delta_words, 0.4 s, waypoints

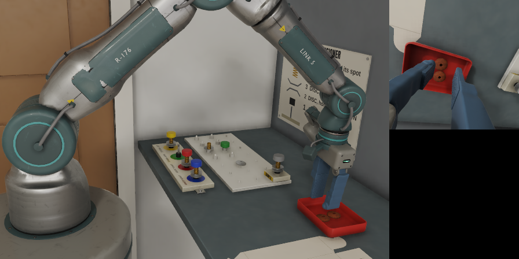R 305 462 871, -4 99 12, -33 -12 94, 38. Base. Camera 517, 1 33 94, 100 -2 0

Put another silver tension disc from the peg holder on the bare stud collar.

R left 38 up 31 away 71 tipnear 1 cw 7 open 4 B500500500
